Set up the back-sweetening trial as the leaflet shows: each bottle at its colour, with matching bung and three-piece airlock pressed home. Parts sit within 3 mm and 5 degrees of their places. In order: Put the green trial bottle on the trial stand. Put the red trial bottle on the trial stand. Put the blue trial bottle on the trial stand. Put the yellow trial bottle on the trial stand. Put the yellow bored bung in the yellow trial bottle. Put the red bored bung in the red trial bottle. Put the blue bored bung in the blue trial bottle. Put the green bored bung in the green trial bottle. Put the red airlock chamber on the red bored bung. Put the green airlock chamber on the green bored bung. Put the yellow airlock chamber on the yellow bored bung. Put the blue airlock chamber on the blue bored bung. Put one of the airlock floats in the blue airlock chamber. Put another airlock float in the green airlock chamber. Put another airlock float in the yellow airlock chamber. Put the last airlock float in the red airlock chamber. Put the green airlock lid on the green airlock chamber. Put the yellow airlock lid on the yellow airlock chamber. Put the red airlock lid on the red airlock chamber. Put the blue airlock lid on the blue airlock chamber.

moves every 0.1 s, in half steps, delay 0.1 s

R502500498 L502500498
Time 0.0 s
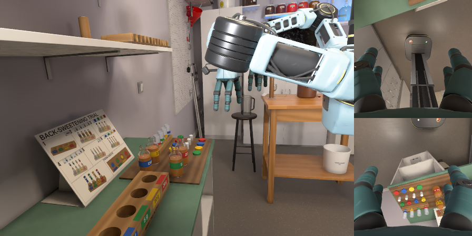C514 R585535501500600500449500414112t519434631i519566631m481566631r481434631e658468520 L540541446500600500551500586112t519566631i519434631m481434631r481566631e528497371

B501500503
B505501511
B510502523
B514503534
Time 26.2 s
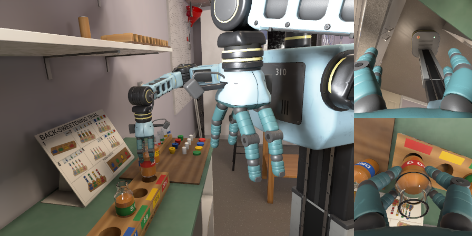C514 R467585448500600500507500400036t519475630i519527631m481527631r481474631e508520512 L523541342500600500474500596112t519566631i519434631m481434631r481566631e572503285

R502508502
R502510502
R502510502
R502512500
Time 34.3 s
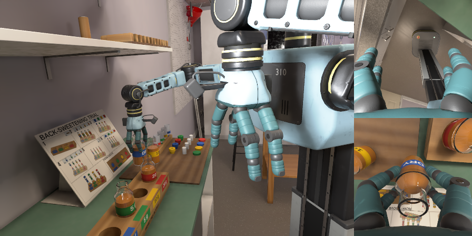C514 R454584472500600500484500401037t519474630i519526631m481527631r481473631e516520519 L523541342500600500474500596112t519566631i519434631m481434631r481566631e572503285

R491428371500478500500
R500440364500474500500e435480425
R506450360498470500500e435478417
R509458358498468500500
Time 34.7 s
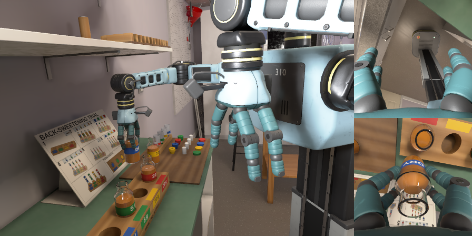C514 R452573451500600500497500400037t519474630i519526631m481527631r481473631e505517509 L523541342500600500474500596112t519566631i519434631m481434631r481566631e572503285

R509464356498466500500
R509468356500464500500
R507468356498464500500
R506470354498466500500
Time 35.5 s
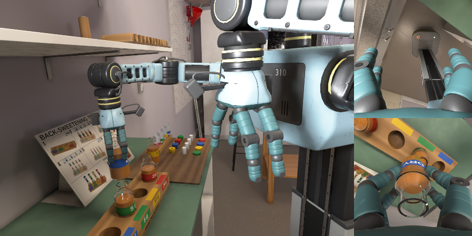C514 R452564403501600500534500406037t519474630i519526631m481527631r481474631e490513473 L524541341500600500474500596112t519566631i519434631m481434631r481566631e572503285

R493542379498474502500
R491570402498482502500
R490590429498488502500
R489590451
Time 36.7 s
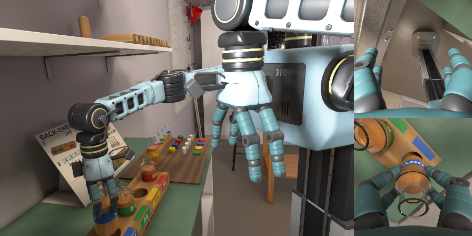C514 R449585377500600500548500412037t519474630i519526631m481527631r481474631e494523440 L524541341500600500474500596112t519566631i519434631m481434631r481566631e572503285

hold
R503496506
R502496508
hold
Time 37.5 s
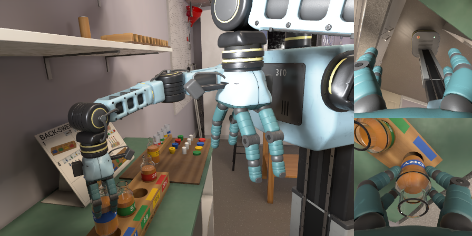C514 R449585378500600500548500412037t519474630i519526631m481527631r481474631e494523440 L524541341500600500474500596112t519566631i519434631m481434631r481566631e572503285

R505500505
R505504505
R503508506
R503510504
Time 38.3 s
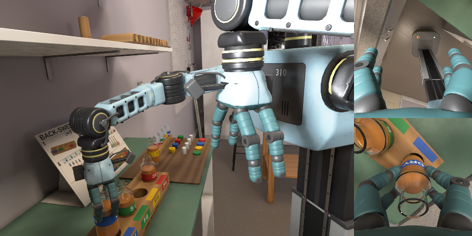C514 R449588378500600500548500412037t519474630i519526631m481527631r481474631e494524440 L524541341500600500474500596112t519566631i519434631m481434631r481566631e572503285

R503512504
R505512503
R505512503
R503510504
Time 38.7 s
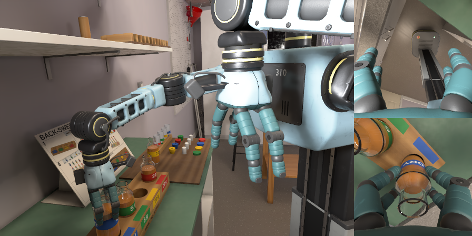C514 R449590378500600500548500412037t519474630i519526631m481527631r481474631e494525440 L524541341500600500474500596112t519566631i519434631m481434631r481566631e572503285

R503510504
R503510504
R503510504
R503510504
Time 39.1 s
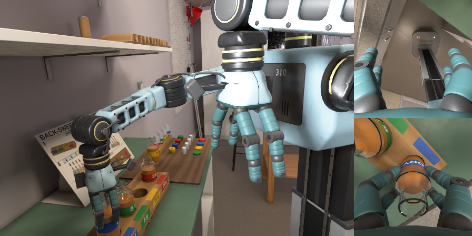C514 R449593378500600500548500412037t519474630i519526631m481527631r481474631e494526440 L524541341500600500474500596112t519566631i519434631m481434631r481566631e572503285

R503512504
R505512503
R503512504
R503510504
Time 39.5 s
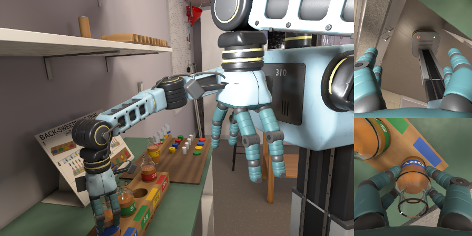C514 R449595378500600500548500412037t519474630i519526631m481527631r481474631e495527439 L524541341500600500474500596112t519566631i519434631m481434631r481566631e572503285

R503510504
R503510504
R503510504
R503508504
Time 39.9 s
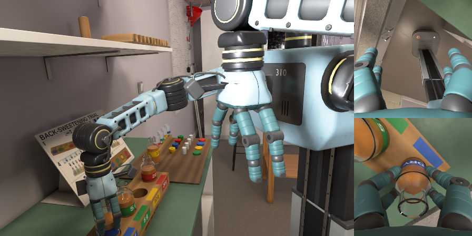C514 R449597378500600500548500412037t519474630i519526631m481527631r481474631e495529438 L524541341500600500474500596112t519566631i519434631m481434631r481566631e572503285

hold
hold
hold
R503500504t499511497i501481494m501480494r501519494
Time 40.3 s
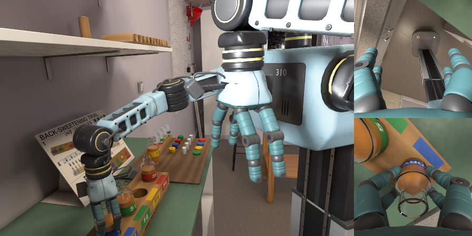C514 R449598378500600500548500412037t519474630i519526631m481527631r481474631e495529438 L524541341500600500474500596112t519566631i519434631m481434631r481566631e572503285

Rt500504499i500493498m500493498r500507498
Rt500499500i500501500m500501500r500499500
Rt500497500i500503500m500503500r500497500
Rt500495500i500505500m500505500r500495500
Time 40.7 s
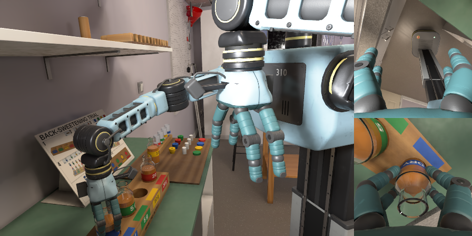C514 R449598378500600500548500412040t519472630i519528631m481529631r481472631e495529438 L524541341500600500474500596112t519566631i519434631m481434631r481566631e572503285

Rt499488500i500512500m500511500r500488500
Ri500512500r500488500
Rt499494500i500507500m500506500r500493500
Ri500502500r500498500
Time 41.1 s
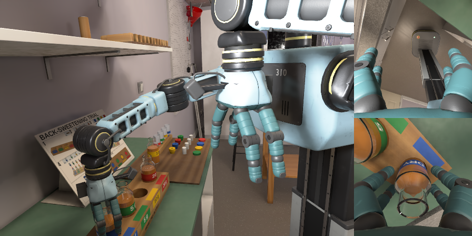C514 R449599378500600500548500412062t519461631i519539631m481538631r481461631e495529438 L524541341500600500474500596112t519566631i519434631m481434631r481566631e572503285

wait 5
R503478504
R505454505
R506422511
R510402520
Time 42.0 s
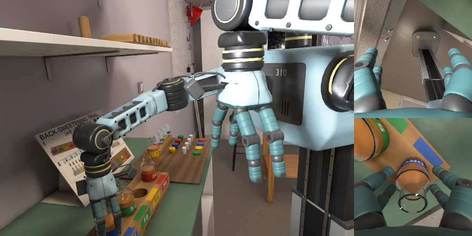C514 R449596378500600500548500412063t518460631i519539631m481539631r481460631e495528439 L524541341500600500474500596112t519566631i519434631m481434631r481566631e572503285

R516400542
R523412569
R530436600
R531458626500498498500
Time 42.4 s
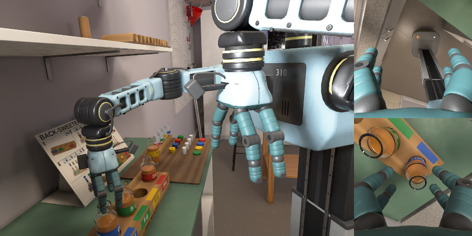C514 R451581383499600500548500412063t518460631i519539631m481539631r481460631e491521449 L524541341500600500474500596112t519566631i519434631m481434631r481566631e572503285

R527476641
R523488648
R519496651e525492638
R515500652502498498500
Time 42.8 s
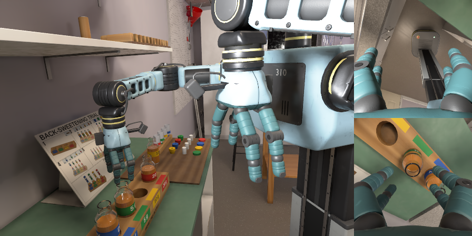C514 R455576404499600499549500413063t518460631i519539631m481539631r481460631e490518473 L524541341500600500474500596112t519566631i519434631m481434631r481566631e572503285

R513504650
R511506651
R511508651502498498500
R511510653
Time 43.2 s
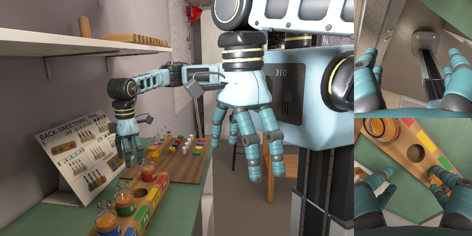C514 R457576428499600499550500413063t518460631i519539631m481539631r481460631e496517495 L524541341500600500474500596112t519566631i519434631m481434631r481566631e572503285

R513510652502498498500
R515510650
R517510650
R517510650502498500500
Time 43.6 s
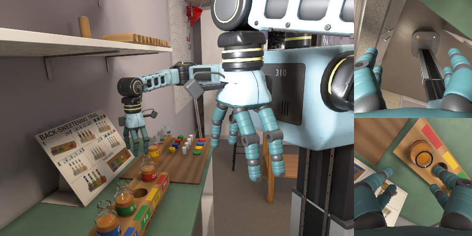C514 R458578452499600499551499414063t518460631i519539631m481539631r481460631e508518512 L524541342500600500474500596112t519566631i519434631m481434631r481566631e572503285

R519510649
R519508649502498500500
R519504649
R518504647
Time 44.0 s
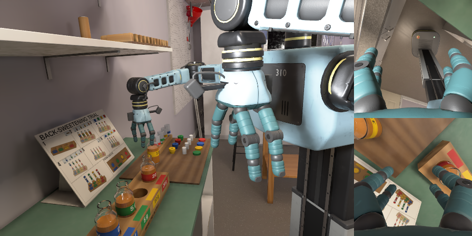C514 R461579476500600499552499414063t518460631i519539631m481539631r481460631e522519523 L524541342500600500474500596112t519566631i519434631m481434631r481566631e572503285

R517508639
R514514628
R512516606
R510516584
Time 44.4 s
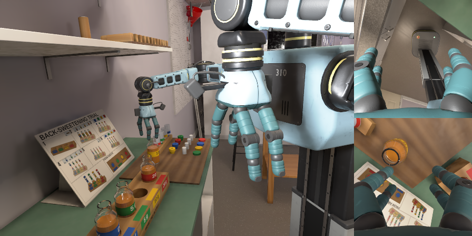C514 R463581499500600499552499414063t518460631i519539631m481539631r481460631e534519529 L524541342500600500474500596112t519566631i519434631m481434631r481566631e572503285

R508510553
hold
hold
R502498502502500500500
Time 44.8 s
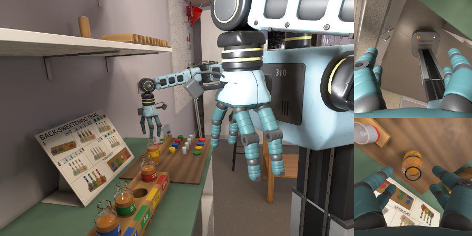C514 R464583510500600499552499414063t518460631i519539631m481539631r481460631e538519530 L523541342500600500474500596112t519566631i519434631m481434631r481566631e572503285

hold
hold
R501530496
R501560494502498500500
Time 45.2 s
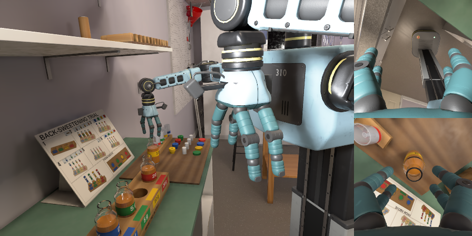C514 R464583511500600500552500414063t518460631i519539631m481539631r481460631e538519530 L523541342500600500474500596112t519566631i519434631m481434631r481566631e572503285

R503586493
R501590496t500506501i500495500m500495500r500505500
R504578497500500502500
R504558497i500495500m500495500r500505500
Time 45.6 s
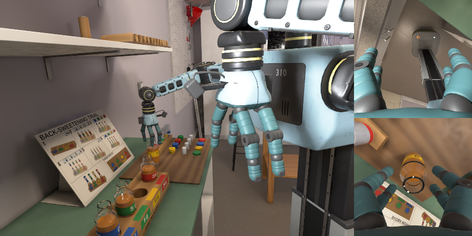C514 R464595510501600501552500415061t518462631i519539631m481538631r481461631e535520529 L523541342500600500474500596112t519566631i519434631m481434631r481566631e572503285

R504534499t500505500i500495500m500495500r500505500
R504516499t500505500i500495500m500495500r500505500
Rt500505500i500495500m500495500r500505500
Rt500505500i500495500m500495500r500505500
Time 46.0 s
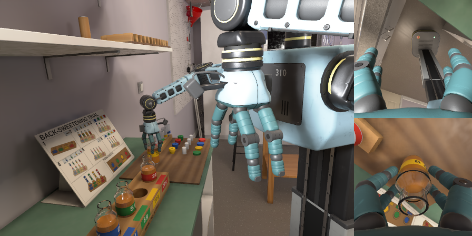C514 R464602510500600500552500415047t518469631i519532631m481532631r481467631e533521528 L524541342500600500474500596112t519566631i519434631m481434631r481566631e572503285

Rt500506500i500495500m500495500r500505500
Rt500501500i500495500m500495500r500505500
Ri500500499m500500499r500505500
Rt500505499i500494499m500494499r500505499
Rt500513497i500484496m500484496r500515496
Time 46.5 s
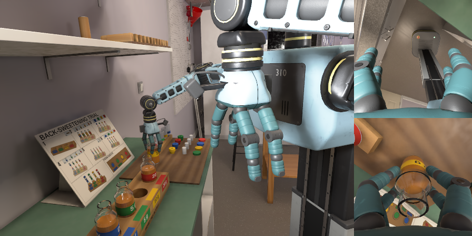C514 R464603510500600500552500415041t518472632i519529631m481529631r481472631e534521528 L524541342500600500474500596112t519566631i519434631m481434631r481566631e572503285

Rt500515495i500480494m500479494r500519494
R503498493t500514496
hold
Ri500481495
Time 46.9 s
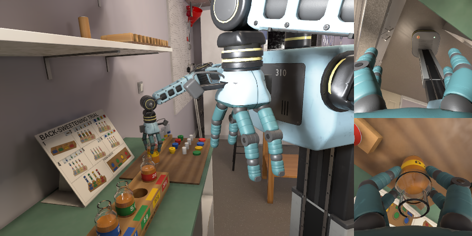C514 R464603510500600500552500415037t518474631i519527631m481527631r481474631e533521528 L523541342500600500474500596112t519566631i519434631m481434631r481566631e572503285

hold
hold
R502484498
R501468496
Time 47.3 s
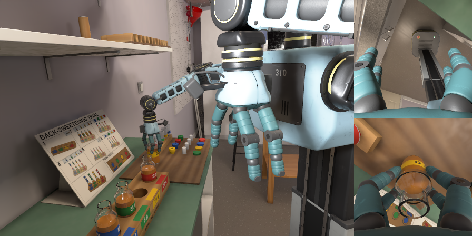C514 R464603509500600500552500415037t519474631i519527631m481527631r481474631e533521528 L523541342500600500474500596112t519566631i519434631m481434631r481566631e572503285

R503446483i500479494m500480494r500519494
R503428465i500481495m500481495r500517495
R505416440t500514496i500478493m500478493r500520494
R504408418t500516495i500476492m500476492r500522492
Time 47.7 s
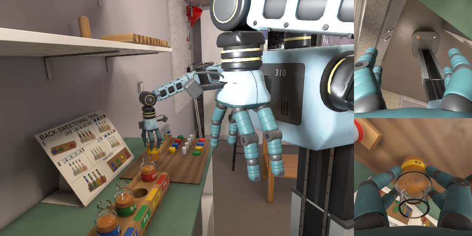C514 R464596507500600500552500415037t519474631i519528631m481527631r481474631e535520529 L523541342500600500474500596112t519566631i519434631m481434631r481566631e572503285

R505410401t500518495i500473491m500473491r500525491
R505412391
R509418386
R510422382
